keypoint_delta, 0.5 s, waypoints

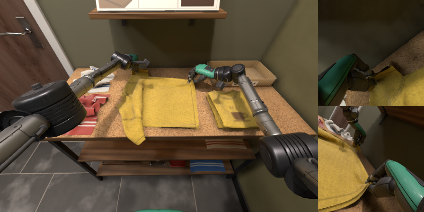R 166 419 559, -39 87 31, -67 -50 56, 0, tips 14 41 124, 21 51 126, 5 51 126, -12 47 121, -27 49 109. L -130 418 665, 2 94 35, -7 35 -93, 0, tips 16 -38 125, 21 -51 126, 8 -49 127, -12 -47 122, -28 -48 109. Base. Head 0 38. Camera 1256, 0 74 68, 100 0 0

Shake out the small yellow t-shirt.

R504510503522518482475482520t501479500i499521500m499521500r499521501l499522501 L500507501497512467502487533t499518499i500478500m496478499r499475500l500474501 B500500500
